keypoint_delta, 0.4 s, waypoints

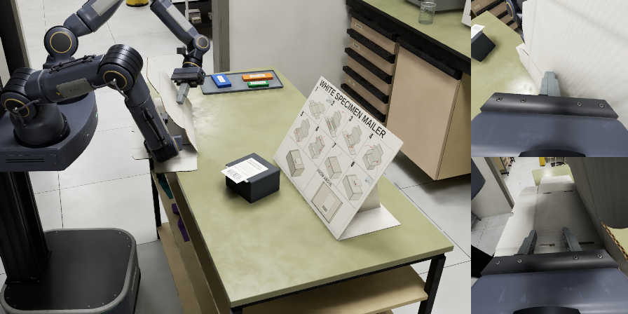R -242 903 1542, -13 40 91, 99 0 14, 53. L -192 812 1657, -26 57 -78, -86 24 46, 0. Base. Camera 1740, 0 53 85, 100 0 0

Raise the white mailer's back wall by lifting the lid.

R499507500501510496501510496 L551466510491493499499490494 B500500500
